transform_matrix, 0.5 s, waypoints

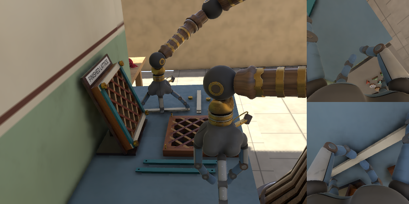R 737 -175 6, 0 0 -100, -18 98 0, 19, tips 0 -18 162, 141 1 161, 1 21 163, -136 1 166. L 480 562 169, 0 0 -100, -100 1 0, 19, tips 0 19 179, 144 0 159, 0 -19 179, -146 0 158. Base. Camera 527 1216 713, 16 -89 -42, -99 -14 -9
right matrix: -0.984 -0.176 0.000 0.737 -0.176 0.984 0.003 -0.175 0.000 0.003 -1.000 0.006; gripper: 0.019; thumb: 0.000 -0.018 0.162; index: 0.141 0.001 0.161; middle: 0.001 0.021 0.163; ring: -0.136 0.001 0.166
left matrix: -0.012 -1.000 0.000 0.480 -1.000 0.012 0.002 0.562 -0.002 0.000 -1.000 0.169; gripper: 0.019; thumb: 0.000 0.019 0.179; index: 0.144 0.000 0.159; middle: 0.000 -0.019 0.179; ring: -0.146 0.000 0.158
base: 0.000 0.000 0.000

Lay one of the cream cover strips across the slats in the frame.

right matrix: -0.984 -0.177 -0.003 0.714 -0.177 0.984 0.003 -0.164 0.003 0.004 -1.000 0.070; gripper: 0.004; thumb: 0.000 -0.013 0.159; index: 0.144 0.000 0.158; middle: 0.000 0.016 0.160; ring: -0.140 0.000 0.162
left matrix: -0.015 -1.000 0.000 0.480 -1.000 0.015 0.003 0.562 -0.003 0.000 -1.000 0.169; index: 0.146 0.000 0.157
